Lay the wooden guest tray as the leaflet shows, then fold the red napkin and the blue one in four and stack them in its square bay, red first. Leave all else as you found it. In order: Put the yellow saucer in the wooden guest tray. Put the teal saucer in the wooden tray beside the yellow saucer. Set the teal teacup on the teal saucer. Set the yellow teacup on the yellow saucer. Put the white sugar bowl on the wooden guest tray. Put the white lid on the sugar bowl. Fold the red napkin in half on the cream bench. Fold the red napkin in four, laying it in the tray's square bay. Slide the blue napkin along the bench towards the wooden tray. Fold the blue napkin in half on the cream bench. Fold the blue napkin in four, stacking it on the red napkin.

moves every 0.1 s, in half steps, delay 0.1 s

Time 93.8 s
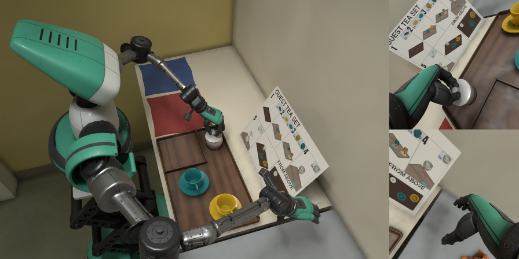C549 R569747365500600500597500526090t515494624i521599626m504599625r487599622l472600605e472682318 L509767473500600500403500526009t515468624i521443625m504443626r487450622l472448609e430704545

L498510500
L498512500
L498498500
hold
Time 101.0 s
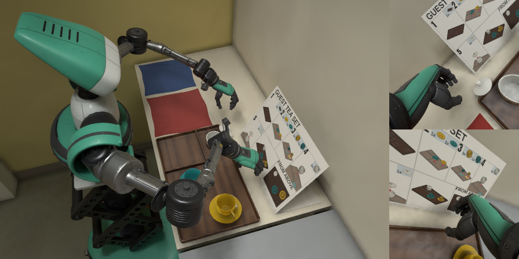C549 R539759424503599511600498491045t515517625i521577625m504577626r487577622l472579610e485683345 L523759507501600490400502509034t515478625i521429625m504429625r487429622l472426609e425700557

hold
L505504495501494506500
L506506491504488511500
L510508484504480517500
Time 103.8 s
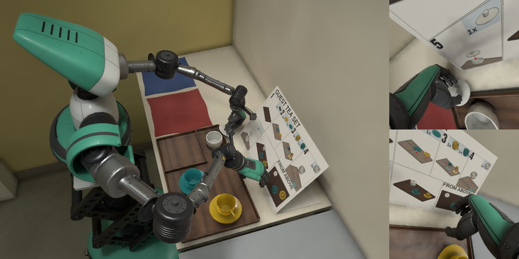C549 R542759410503599511600498491045t515517625i521577625m504577626r487577622l472579610e477684335 L527778490447584486434449444032t515477625i521430625m504430625r487429622l472427609e460706519

R500498500 L500500500
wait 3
Lt500496500i500502500m500503500r500504500l500502500
Lt500494500i500505500m500505500r500506500l500505500
Lm500505500r500506500
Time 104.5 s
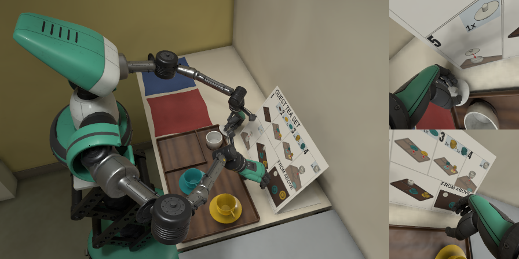C549 R542759410503599511600498491045t515517625i521577625m504577626r487577622l472579610e477684335 L527778490447584486434449444031t515476625i521430625m504430625r487430622l472427609e460706519

Lt500495500i500505500m500505500r500506500l500505500
Lt500495500i500505500m500505500r500506500l500505500
Lt500495500i500505500m500506500r500506500l500505500
Lt500495500i500505500m500506500r500506500l500506500
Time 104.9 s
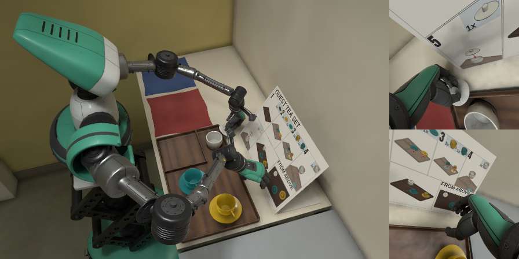C549 R542759410503599511600498491045t515517625i521577625m504577626r487577622l472579610e477684335 L527778490447584486434449444018t515469625i521436625m504437626r487438622l472434609e460706519

Lt500495500i500505500m500503500r500506499l500506500
Lt500500499i500505500m500500499r500506499l500506500
Lt500500499i500505500r500505500l500506500
Li500506500l500506500
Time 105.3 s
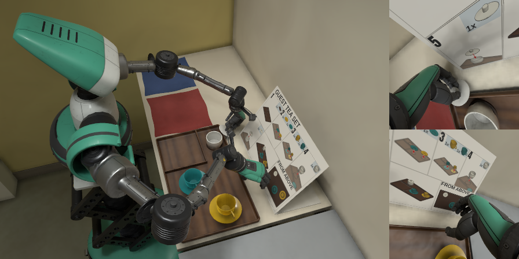C549 R542759410503599511600498491045t515517625i521577625m504577626r487577622l472579610e477684335 L527778490447584486434449444011t515467625i521443626m504440626r487446621l472441609e460706519

Lt500498500i500501500m500501500r501500500l500503500
Lt500493498i499502498m500502499r500499500
hold
L500496500t501493498
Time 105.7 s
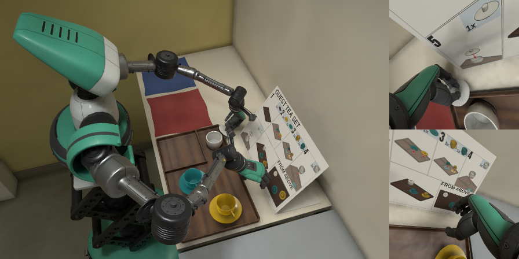C549 R542759410503599511600498491045t515517625i521577625m504577626r487577622l472579610e477684335 L527778490447584486434449444009t515466624i521445625m504439625r488448622l472446610e460706519

L504480501500500498500t501493498i500504499m500503499
L508464502
L502454498500508490500t500493498
L493454494500516484500m501504499
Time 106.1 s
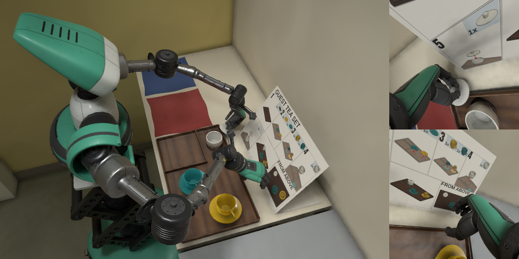C549 R542759410503599511600498491045t515517625i521577625m504577626r487577622l472579610e477684335 L528774490448584487434450444008t516465624i521445625m503439625r487448622l472446610e460704521

L484450490499522477500
L478448487499524475500t500492498i499504498
L472454479500526473500t500491497i499505498m500505498
L469464475500526473500t501490497
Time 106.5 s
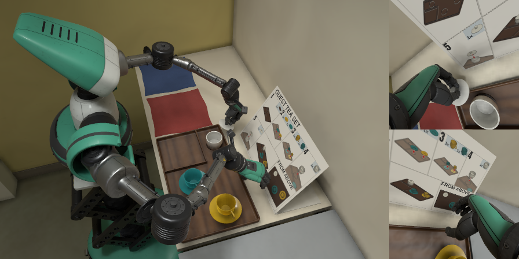C549 R542759410503599511600498491045t515517625i521577625m504577626r487577622l472579610e477684335 L526765489459591493421461454008t515465624i521445625m504439626r487448622l472446610e456701530

L464476469498526473500
L458488468498526473500e466494542
L453496463500526473500
L451500461500526473500
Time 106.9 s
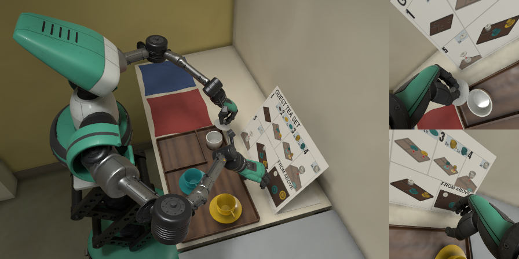C549 R542759410503599511600498491045t515517625i521577625m504577626r487577622l472579610e477684335 L518760482479598499406480472007t516464624i521445625m504439626r487448622l472446610e447699541

L453504461499526475500
L458506466499524477500
R500500500 L471512475498516483500
L481520485498510489500
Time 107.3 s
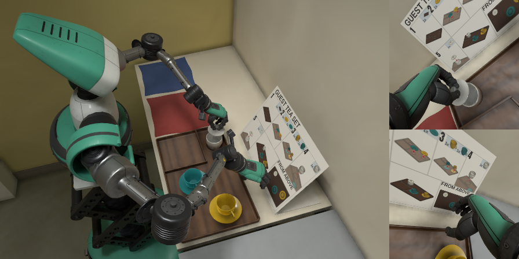C549 R542759410503599511600498491045t515517625i521577625m504577626r487577622l472579610e477684335 L510761475497600500401497489007t516464624i521445625m504439626r487448622l472446610e442701546

L491516494
hold
Lt500491497m501506497
L498500500
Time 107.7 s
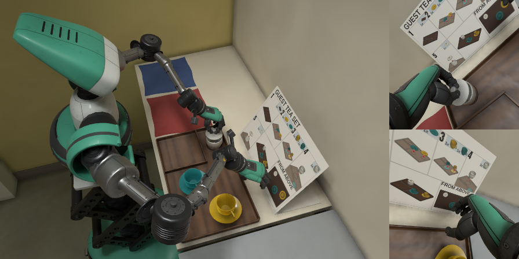C549 R542759410503599511600498491045t515517625i521577625m504577626r487577622l472579610e477684335 L509764474500600500400500491007t516464624i521445625m504439626r487448622l472446610e441703546

hold
hold
hold
L500502498
L500506498
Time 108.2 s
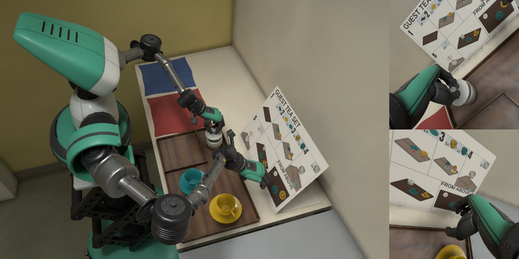C549 R542759410503599511600498491045t515517625i521577625m504577626r487577622l472579610e477684335 L509764474500600500400500491007t515464624i521445625m504440625r487448622l472446610e441703546

L501508496500500498500
L501508496
L501510496
L501510496
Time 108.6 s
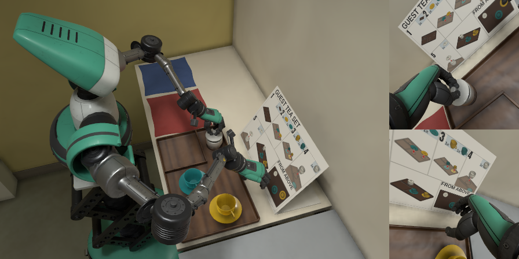C549 R542759410503599511600498491045t515517625i521577625m504577626r487577622l472579610e477684335 L509766473501600500400501491007t515464624i521445625m504440625r487448622l472446610e442704545

L500510498
L500510500
L500512500500500498500e503498497
L500510500
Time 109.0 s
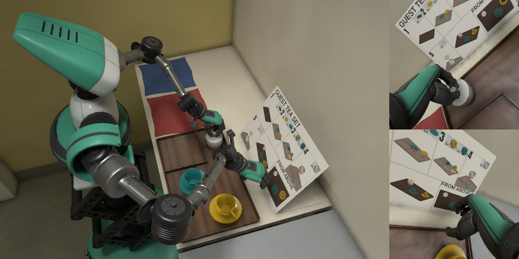C549 R542759410503599511600498491045t515517625i521577625m504577626r487577622l472579610e477684335 L509768473501600500400501491007t515464624i521445625m504440625r487448622l472446610e442705545

L500510500
L500498500
L498498500
hold
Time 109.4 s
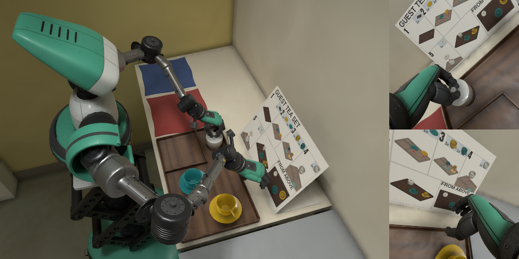C549 R542759410503599511600498491045t515517625i521577625m504577626r487577622l472579610e477684335 L509768473501600500400501491007t515465624i521446625m504440625r487448622l472446610e442704545

R500498500
hold
hold
Lt499492498i500503499m500504499
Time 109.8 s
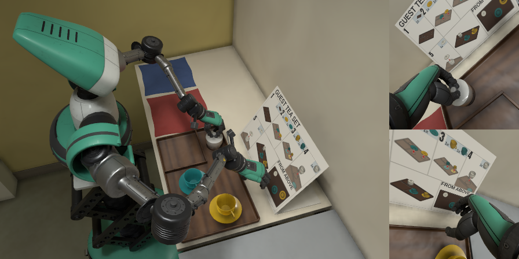C549 R542759410503599511600498491045t515517625i521577625m504577626r487577622l472579610e477684335 L509768473501600500400501491007t515465624i521446625m504440625r487448622l472446610e442704545

Lt500497499i500501499m500502499
Lt500501500i500499500m500499500
Lt500501500r500499500l500499500
Lt500502500i500498500m500498500r500497500l500497500
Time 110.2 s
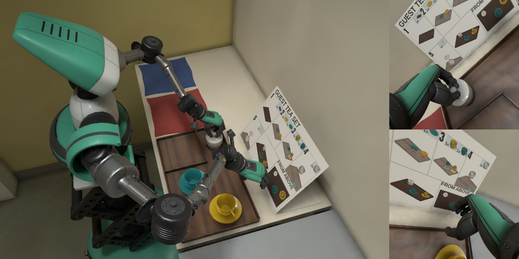C549 R542759410503599511600498491045t515517625i521577625m504577626r487577622l472579610e477684335 L509768473501600500400501491010t515467624i521445625m504439625r487448622l472446610e442704545

Lt500502500i500498500m500498500r500497500l500496500
Lt500504500i500494500m500495500r500494500l500494500
Lt500510500i500487500m500490500r500489499l500490500
Lt500514500i500482500m500486500r500479500l500481500
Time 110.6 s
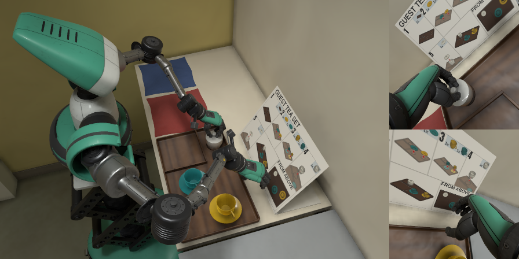C549 R542759410503599511600498491045t515517625i521577625m504577626r487577622l472579610e477684335 L509768473501600500400501491017t515470624i521440625m504435625r487443622l472440610e442704545

Lm500490500
Lt500507500l500489500
Li500497500l500495499
Lr500499500
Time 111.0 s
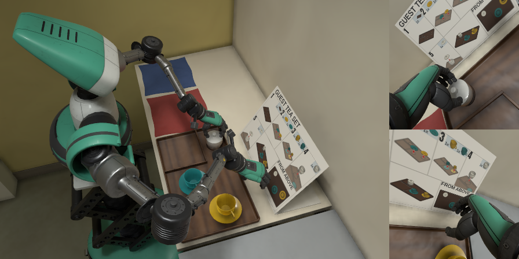C549 R542759410503599511600498491045t515517625i521577625m504577626r487577622l472579610e477684335 L509768473501600500400501491044t515482624i521424625m504423625r487423622l472422610e442704545

hold
R500498502
R498498518 L498484502
R495498542 L499464504
R490500572 L513454525498504500500
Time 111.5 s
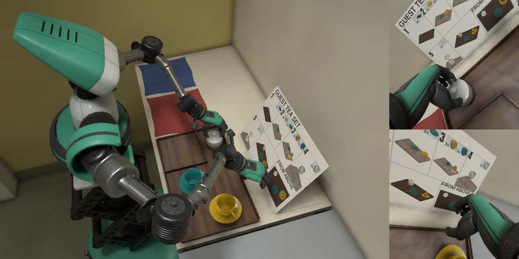C549 R542759411503599511600498491045t515517625i521577625m504577626r487577622l472579610e478684335 L509768473501600500400501491045t515483624i521423625m504423625r487423622l472421609e442704545

R487500595e549494566 L529462556494508501500
R486498608e553494583 L539476582492512500500
R487498606e547496584 L543488593490514500500
R489498586 L545494594490516500500
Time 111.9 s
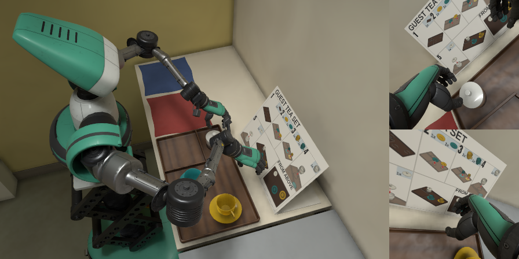C549 R540759428503599511600498491045t515517625i521577625m504577626r487577622l472579610e487683348 L513760482501600497400501496045t515483624i521423625m504423625r487423622l472421609e436700550

R492498562500498502500 L544496588490514500500
R495500534 L536496569492510498500
R499500514 L524496550494508499500
R500500502 L512496527
